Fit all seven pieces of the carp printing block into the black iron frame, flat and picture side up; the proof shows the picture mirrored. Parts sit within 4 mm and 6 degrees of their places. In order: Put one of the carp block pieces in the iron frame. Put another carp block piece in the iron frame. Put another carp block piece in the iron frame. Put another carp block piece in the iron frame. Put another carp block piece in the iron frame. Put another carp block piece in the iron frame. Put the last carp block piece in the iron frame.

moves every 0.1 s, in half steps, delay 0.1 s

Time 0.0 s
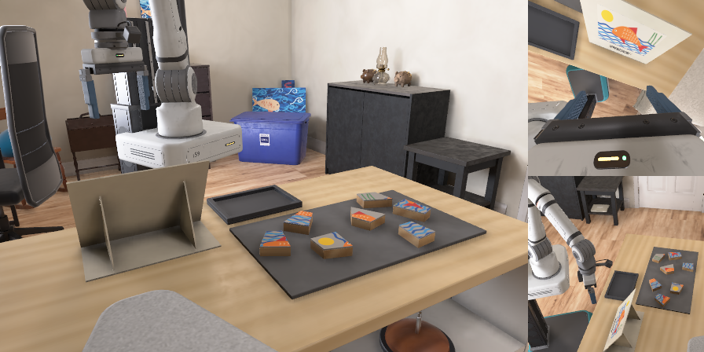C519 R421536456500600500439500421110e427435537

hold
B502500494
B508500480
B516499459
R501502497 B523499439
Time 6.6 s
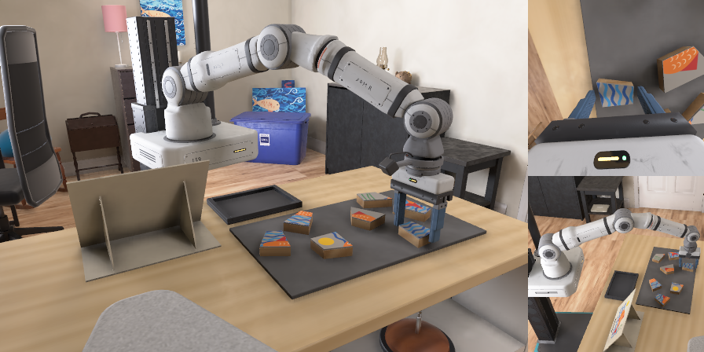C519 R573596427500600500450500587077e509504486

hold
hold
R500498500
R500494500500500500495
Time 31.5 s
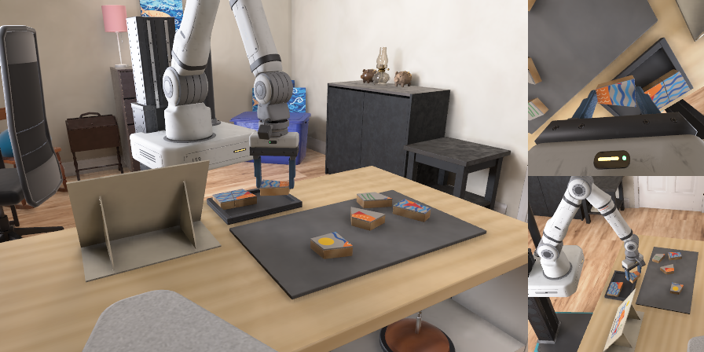C519 R501585471500600500403500523069e472447508

R472500551500574500500
R474500550500574500500
R477500548500570500500
R478506542502562499500
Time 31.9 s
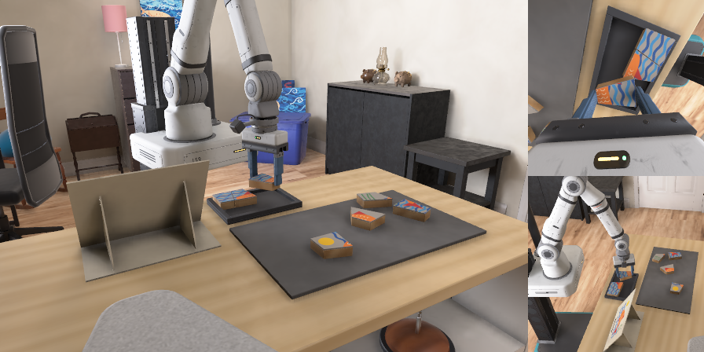C519 R495585483500600500432500574069e469443515

R483514531502546499500
R488520521500532500500
R494520512501516502500
R498516504500506500500
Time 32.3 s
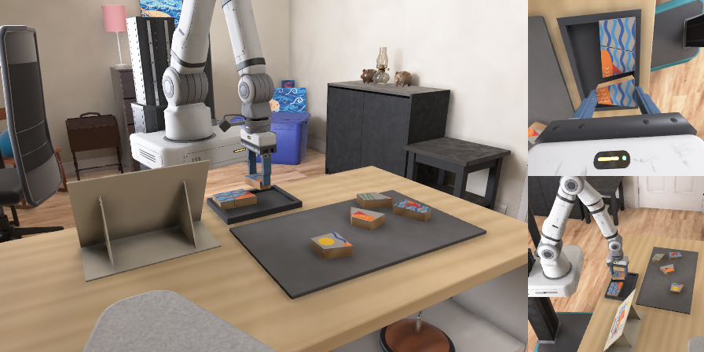C519 R492588488500600500456500590069e469443515

R500510500
hold
hold
hold
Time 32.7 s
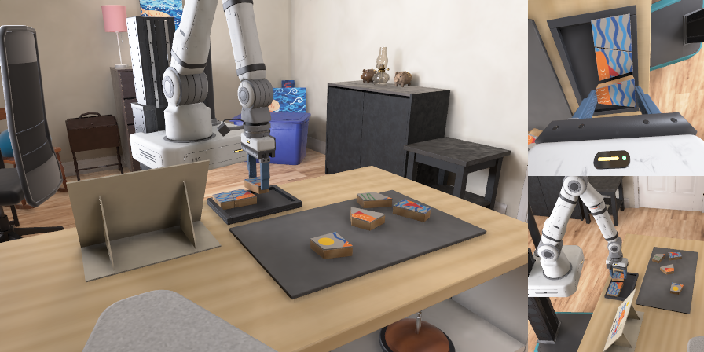C519 R492590489500600500458500591069e471444513

hold
R499500498
R498502497
R498506497
R499510498
R500510500
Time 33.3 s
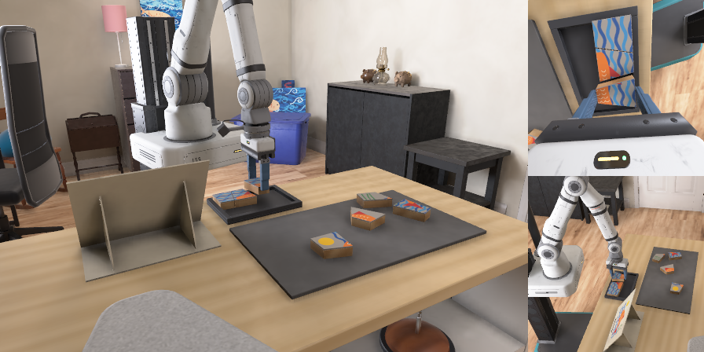C519 R491591488500600500458500591069e471445512

R500510500
R498510501
R498510501
R498510501
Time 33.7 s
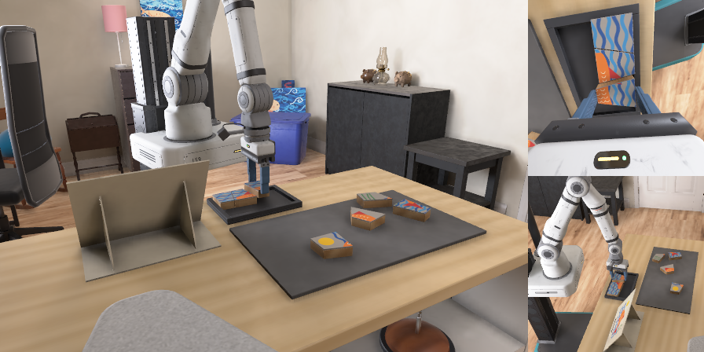C519 R491593488500600500458500591069e473447510

R498510501
R498510501
R497510502
R494508502
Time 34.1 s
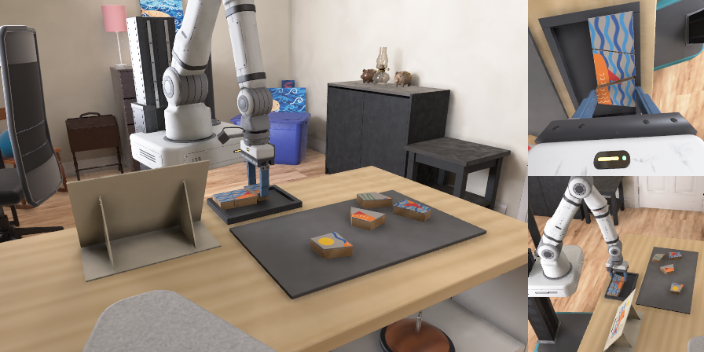C519 R491595488500600500458500591069e474448509

R496508501
hold
hold
hold
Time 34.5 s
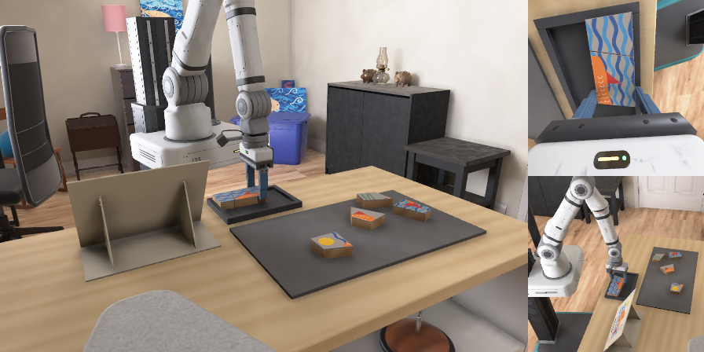C519 R490597489500600500458500591069e475449508

R498500501500502500521
hold
R500500500500500500500
hold
R500500500
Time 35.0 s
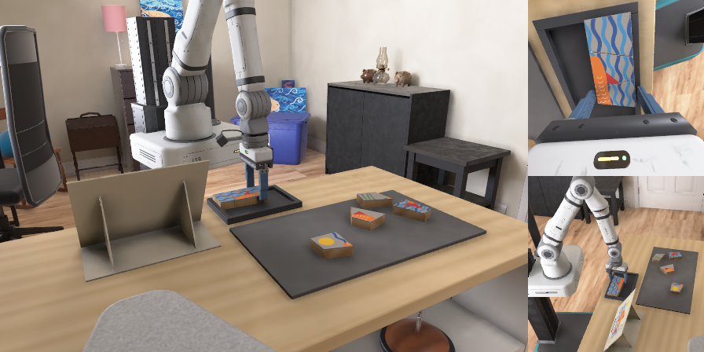C519 R490597489500600500459500591086e475449508

hold
R500490500
R500474500
R510454498
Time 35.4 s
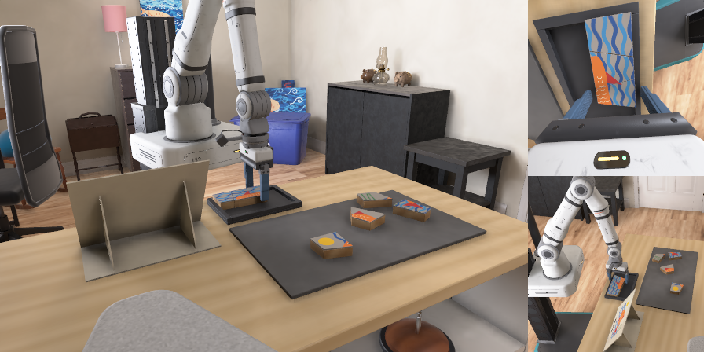C519 R490595489500600500459500591090e473447509

R528440491500496500500
R552442481500494500500
R575460472500492500500
R594480467500490500500
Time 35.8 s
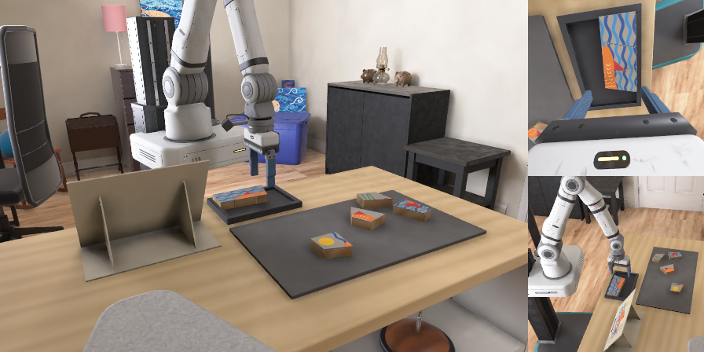C519 R496586487500600500457500590090e470443516

R601494464500488500500
R603500463500486500500
R603500463500486500500
R603500463500488500500
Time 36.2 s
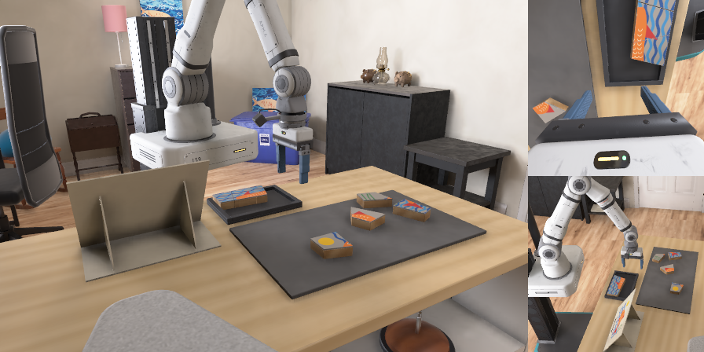C519 R518583478500600500448500585090e481449513

R603500463499488498500
R603500463499488498500
R605500461499488498500
R604500460500488500500
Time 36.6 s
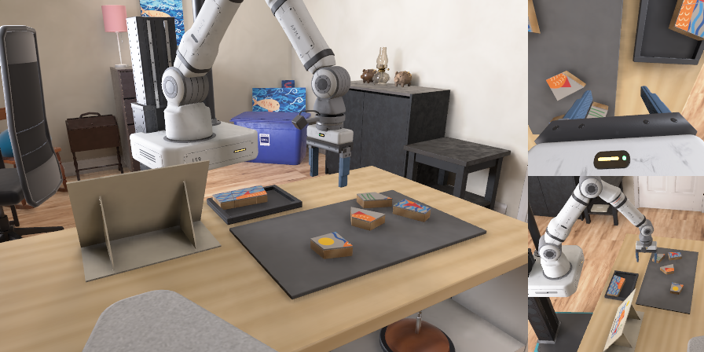C519 R540583471499600500441500581090e492458509

R603500463502488499500
R603500463501488497500
R603500463499488498500
R599502463499488498500
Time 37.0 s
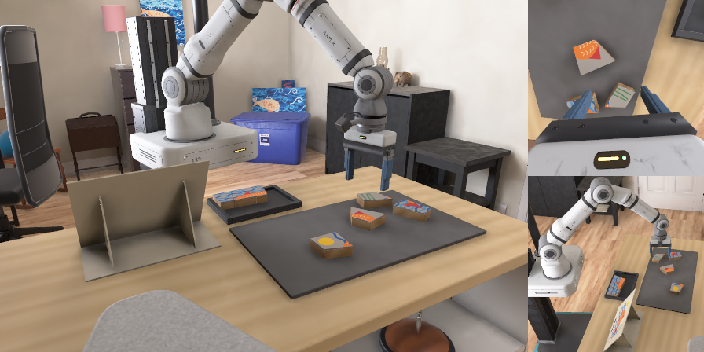C519 R561583463500600500434500575090e503470505

R589504467499488498500
R574512473499490498500
R555522481
R534522489500496500500
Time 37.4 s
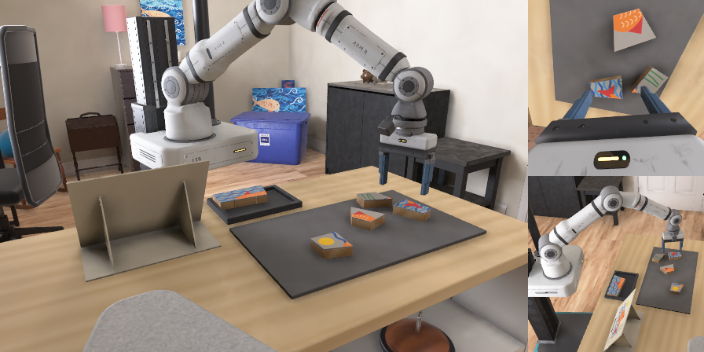C519 R579585456500600500429500570090e512484502

R513512494
hold
hold
hold
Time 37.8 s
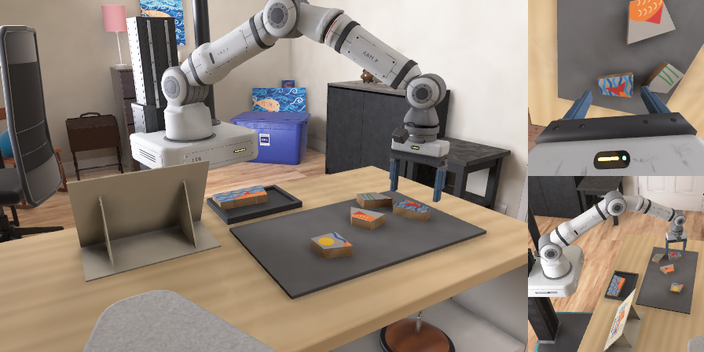C519 R581587455500600500428500569090e513487501

R500518500
R500536500
R498540501
R500530500
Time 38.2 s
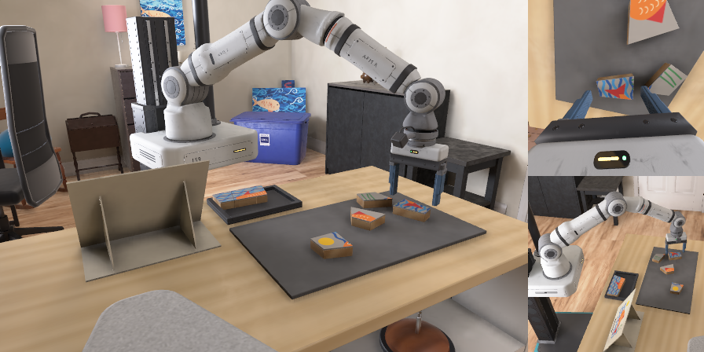C519 R581591455500600500428500569090e514489501

R498520501
R500514500
hold
hold
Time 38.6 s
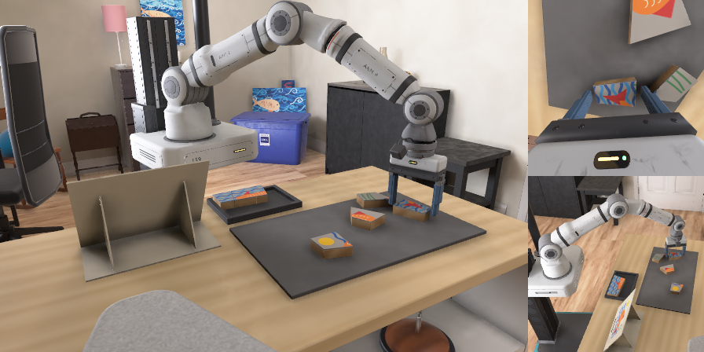C519 R581596455500600500428500569090e515492500

hold
hold
R500500500499500498481
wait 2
R500498500
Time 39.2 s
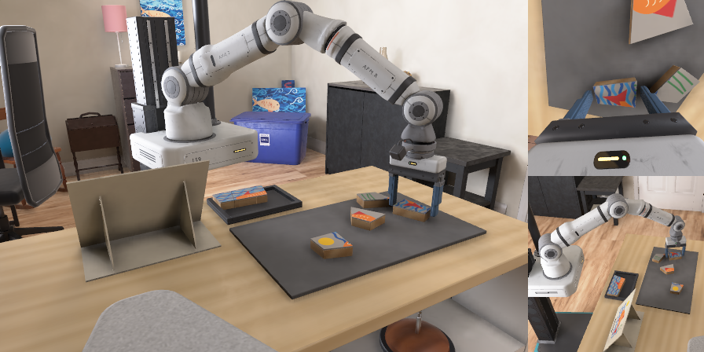C519 R581596455500600500428501569083e515491500

hold
R500498500500500500496
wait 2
R498494501
R498472501
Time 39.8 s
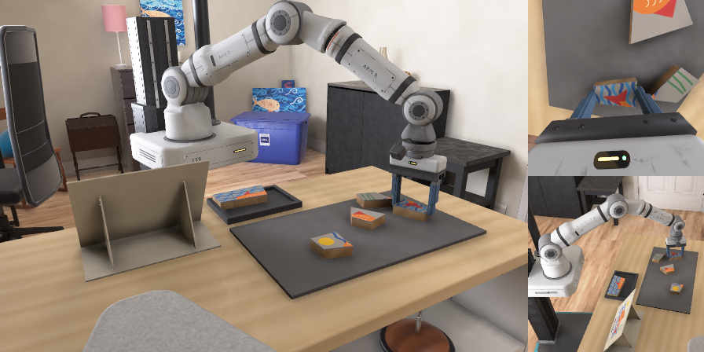C519 R581596455500600500428501569073e514491500

R497448502500498500500
R486446507500486500500
R469460514501470502500
R450476523501450502500
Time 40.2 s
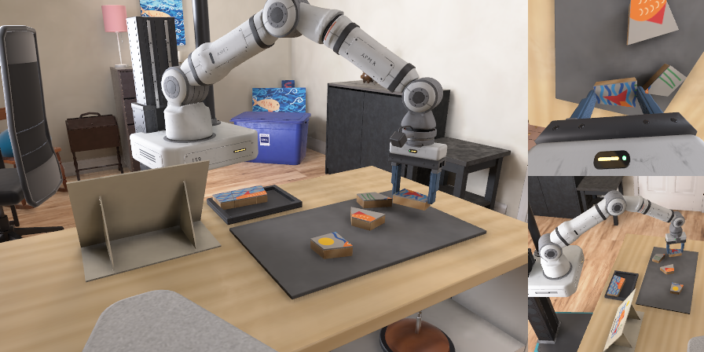C519 R579587456501600500424501564073e511483502

R434486528500436500500
R423494534500426500500
R420496536501420502500
R419498537499418503500
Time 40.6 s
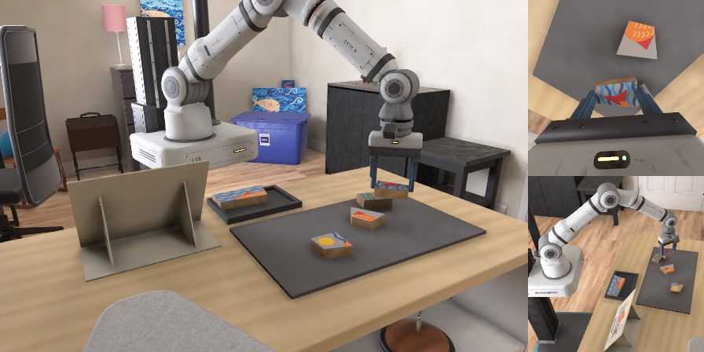C519 R568585461501600500405501530073e505473505

R419500537498418501500
R417500535500420500500
R417498535501420502500
R419498537501418502500
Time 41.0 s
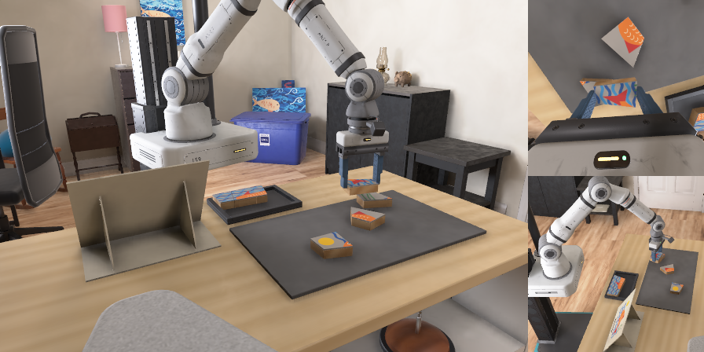C519 R549585469501600500406501466073e495460509

R419500537499418503500
R417500535498418501500
R419500534500418500500
R419498537500418500500
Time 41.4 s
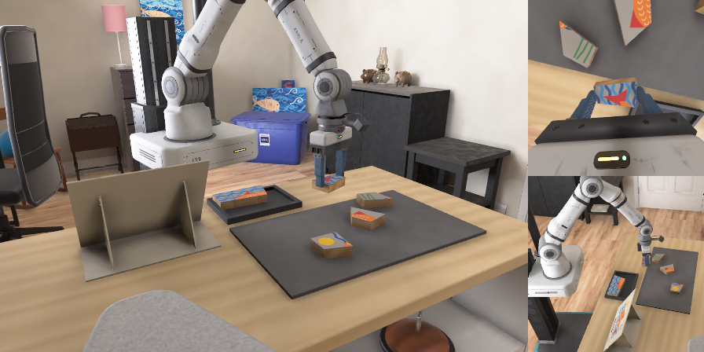C519 R532585477501600500441500419073e486452513

R419500537499420503500
R419500537499420503500
R420500536501420502500
R425500532500424500500
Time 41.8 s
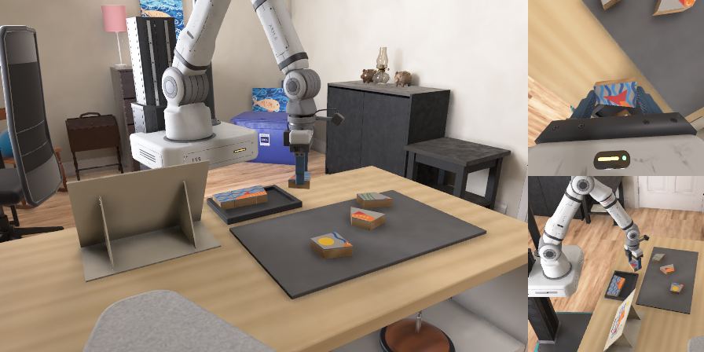C519 R517585484500600500487500401073e480448516

R433504530500432500500
R448514524498448501500
R464522515498464501500
R483522507501482502500
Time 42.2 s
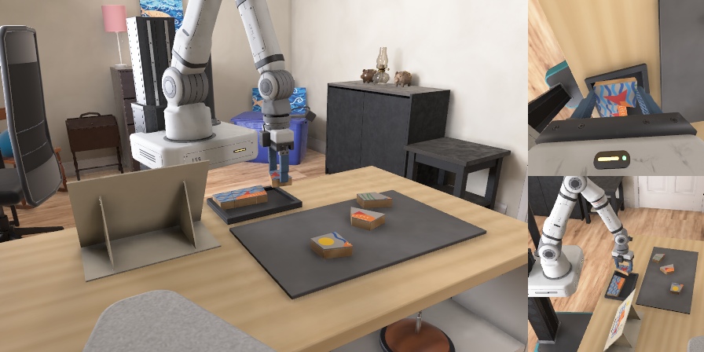C519 R504586490501600500534500406073e474444517

R495516503
R500508500500500500500
hold
hold
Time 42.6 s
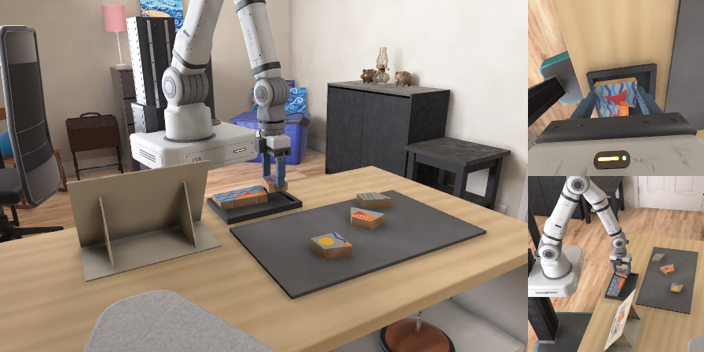C519 R501590491500600500541500409073e476445515

hold
R500500500
R502504499
R502508499
R500510500
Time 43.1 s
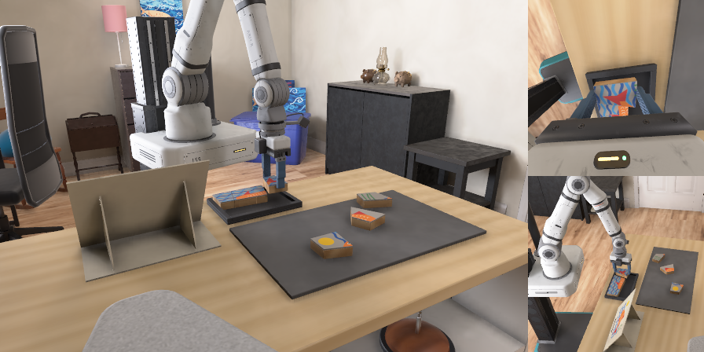C519 R502591491500600500541500409073e476446515

R498510501
R498508501
R500510500
R501510502
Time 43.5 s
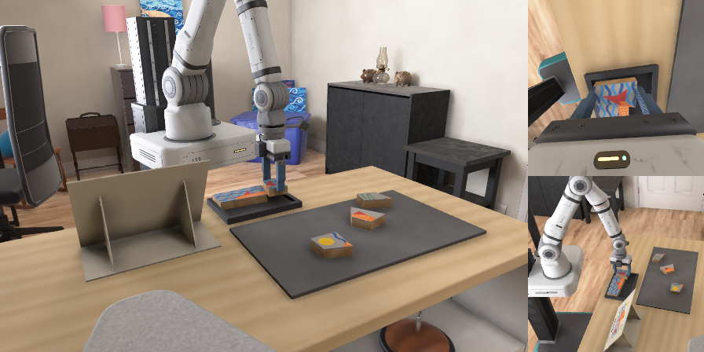C519 R501593491500600500541500409073e478447513

R499510503
R498508504
R496508505
R497508507
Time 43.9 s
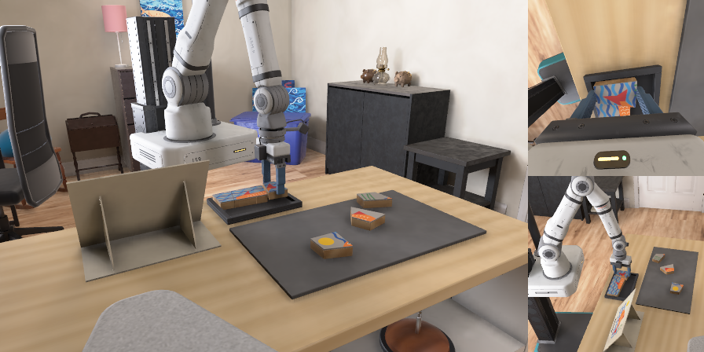C519 R501595491500600500541500409073e479448512

R498506508
R498504508
R497506507
R496506505
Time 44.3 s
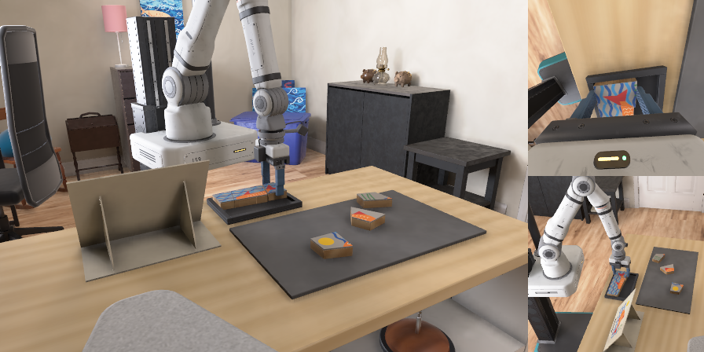C519 R501596493500600500541500409073e480449512

R498504504
hold
hold
R500500500
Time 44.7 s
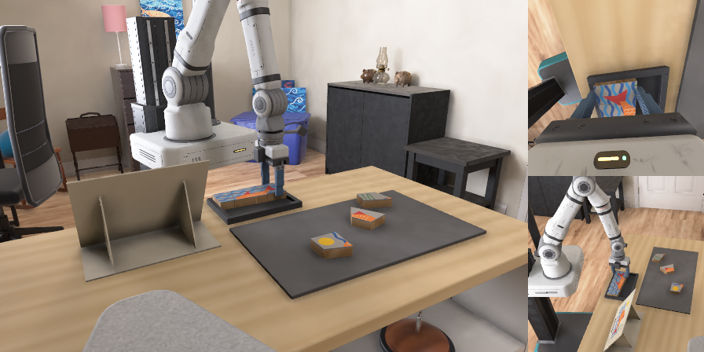C519 R501596493500600500542500409073e480449512

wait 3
R500500500500500500510
R500500500500500500509
hold
hold
R500498500
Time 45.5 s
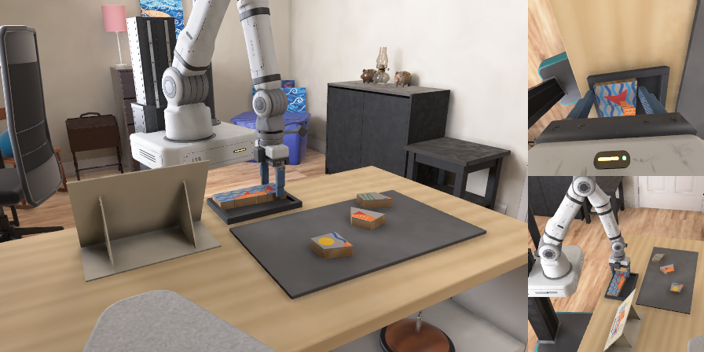C519 R501596493500600500541500409082e480449512

R500486500
R500470500
R515450497500488500500
R535438490500474500500
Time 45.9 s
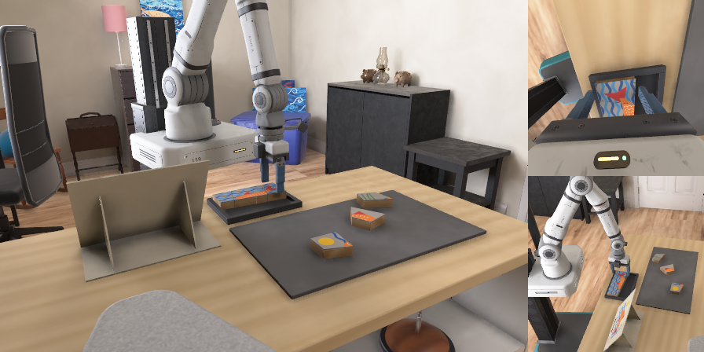C519 R501592493500600500542500409082e478447514

R563448478500456500500
R583468472500442500500
R599488468500430500500
R605496466500424500500
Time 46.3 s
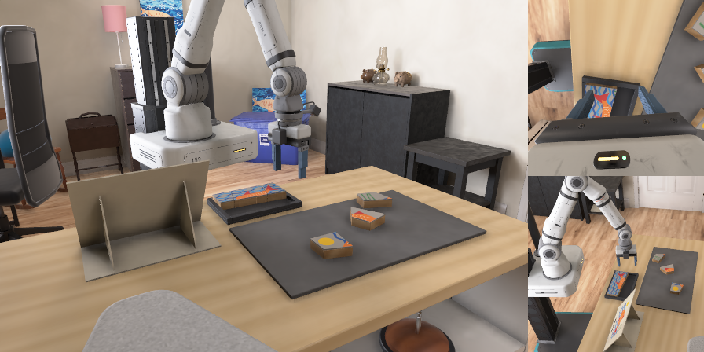C519 R514583489500600500570500429082e477445519

R605500466500424500500
R607500465500424500500
R607500465499424498500
R607500465499422498500
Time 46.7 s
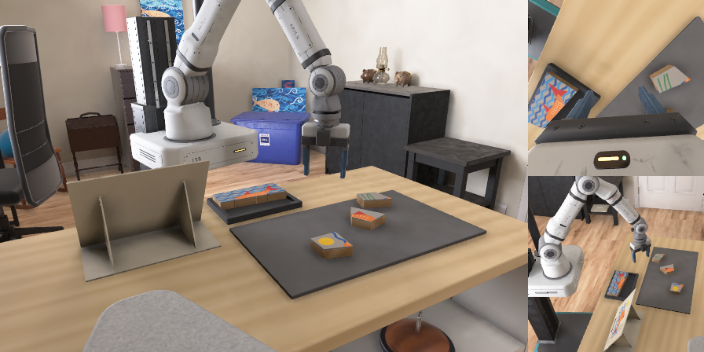C519 R537583481499600500597501476082e488452516

R599502468499428498500
R590506472499434498500
R570516478499450498500
R549524483500464500500
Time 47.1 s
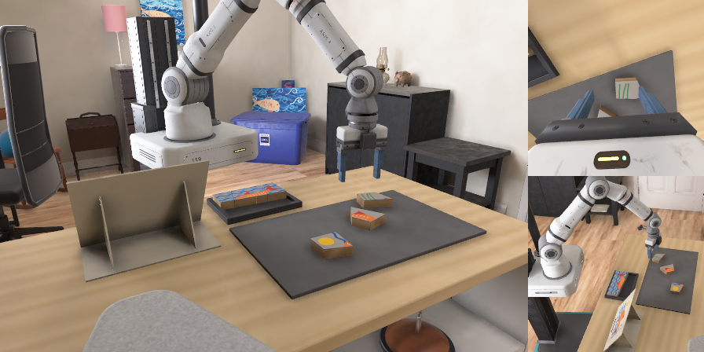C519 R558585475500600500596500528082e500464512

R528520491500480500500
hold
hold
hold
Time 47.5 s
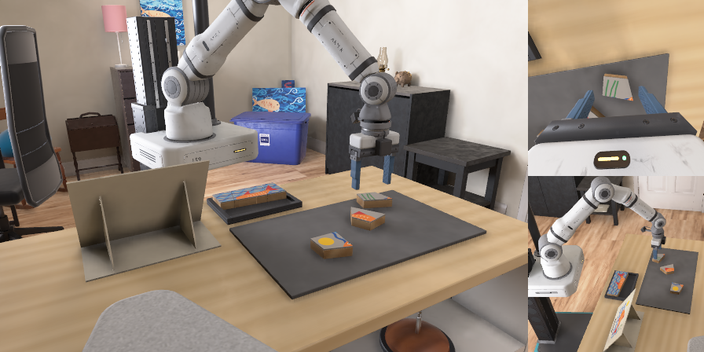C519 R561587473500600500593500537082e503467510

R500518500
R501536502
R499540503
R498532501
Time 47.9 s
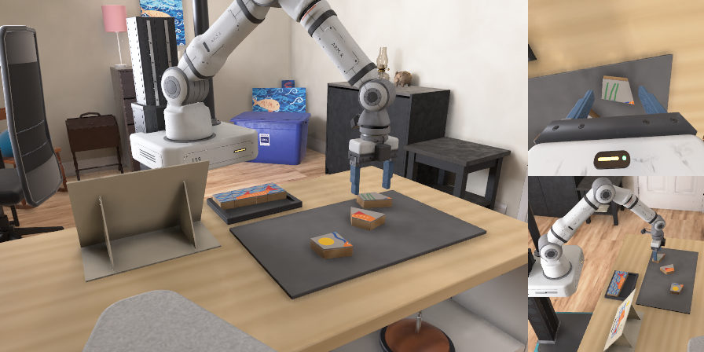C519 R561593474500600500593500537082e505470509

R498520501
R500512500
R500506500
hold
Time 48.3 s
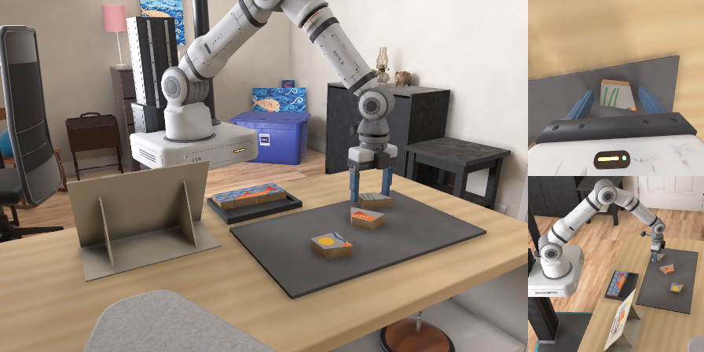C519 R561596474500600500593500537082e506471509

hold
hold
R500498500500500500476
hold
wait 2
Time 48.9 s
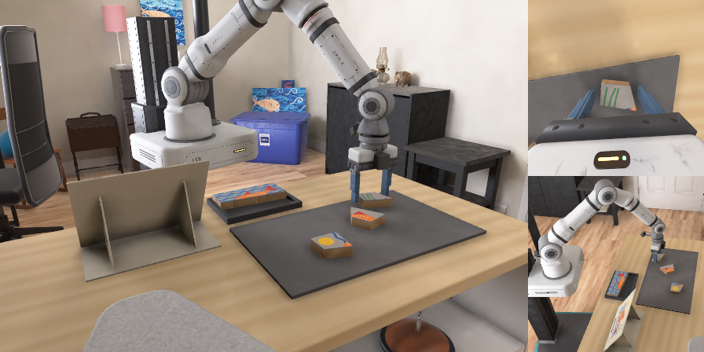C519 R561596473500600500593500537074e506472508

hold
hold
R500486500
R500460500500500500497
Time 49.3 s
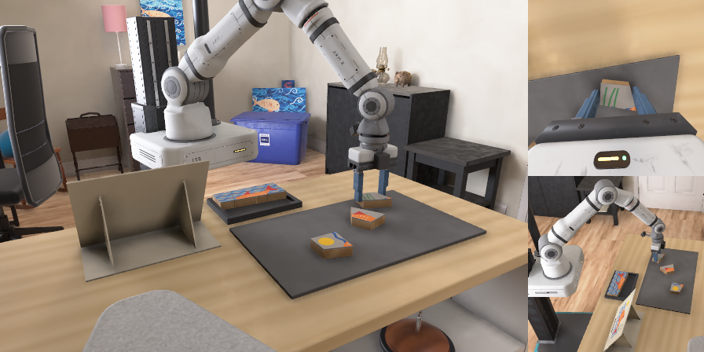C519 R561595473500600500593500537060e506471509

R494446502500508500497
R484452501500522500500
R472468502500540500497
R460482501500560500497
